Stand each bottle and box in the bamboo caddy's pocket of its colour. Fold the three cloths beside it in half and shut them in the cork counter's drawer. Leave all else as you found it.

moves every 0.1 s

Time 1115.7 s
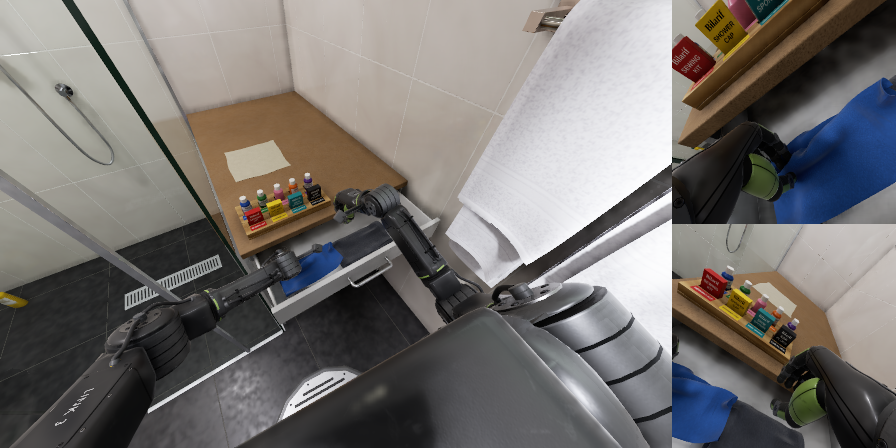C550 R505634375490598514452482586023t515528624i521566625m504566625r487566622l473568609e565620292 L459679348506600496552493415012t515468624i521438625m504444625r487446622l472443609e423599274 E475550

Lt500496500i500503500m500505500r500506500l500506500
Lt500496500i500501500m500505500r500506500l500505500
Lt500496500i500498500m500505500l500505500
Lt500496500m500505500
Lt500496500m500504499
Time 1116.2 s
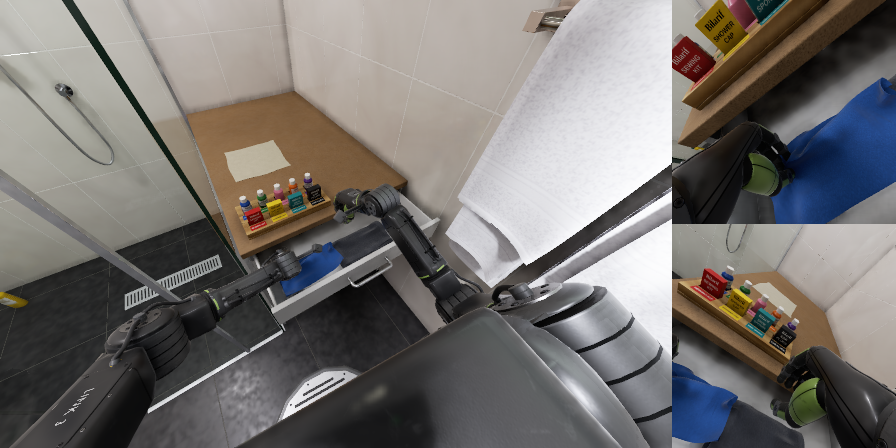C550 R505634375490598514452482586023t515528624i521566625m504566625r487566622l473568609e565620292 L459679348506600496552493415003t515462624i521438625m504451626r487453622l472450609e423599274 E475550

Lt500495500
Lt500495500i500499500m500502499
Lt500494500
Lt499493499
Lt499493499i500499500
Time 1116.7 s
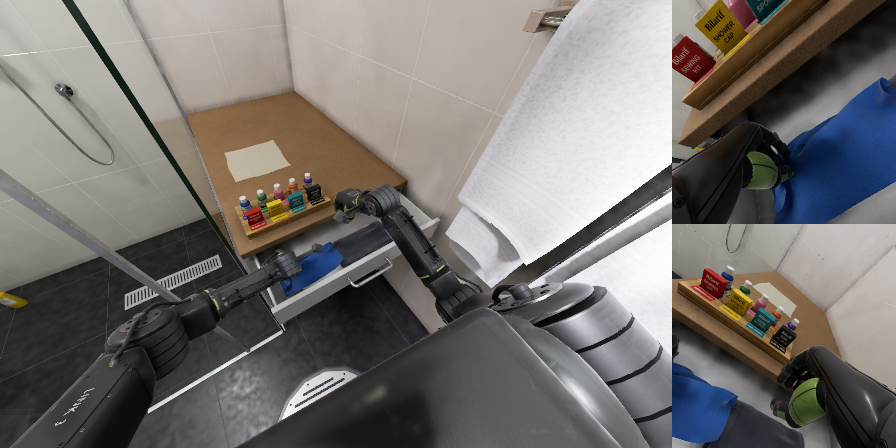C550 R505634375490598514452482586023t515528624i521566625m504566625r487566622l473568609e565620292 L459679348506600496552493415001t516459626i521436625m503450626r487453622l472451609e423599274 E475550

Lt500491497i499503500m501504498r500497500l500497500
Lt502478491i499510497m501508496
Lt503468483i499516495m502512494l500498500
Lt502468482i499515494m502513493
hold
